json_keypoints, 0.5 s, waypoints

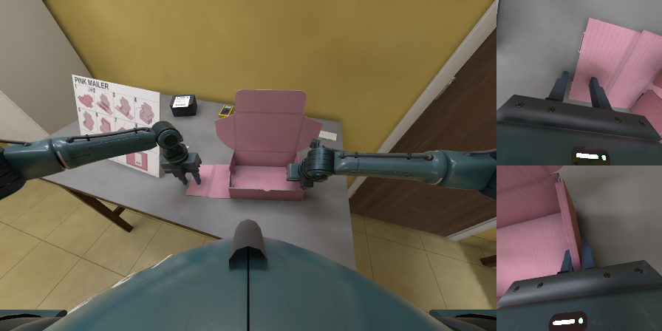R 473 -178 865, 46 -3 -89, -5 -100 0, 9. L 470 206 854, 0 -8 -100, -2 -100 8, 40. Base. Head 0 48. Camera 107 0 1340, 67 0 -74, 0 -100 0
{"right": {"points": [417.5, -175.3, 971.4, 473.2, -164.0, 864.8, 471.8, -192.6, 864.9]}, "left": {"points": [470.0, 216.2, 974.0, 469.3, 176.2, 856.9, 470.5, 236.1, 851.9]}, "base": [0.0, 0.0, 0.000], "head": [0.000, 0.836]}

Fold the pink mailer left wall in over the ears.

{"right": {"points": [417.4, -174.7, 968.3, 473.9, -168.3, 862.1, 472.9, -188.5, 862.3]}, "left": {"points": [478.4, 215.3, 967.7, 476.9, 173.9, 851.2, 478.7, 233.6, 845.4]}, "base": [0.0, 0.1, 0.000]}
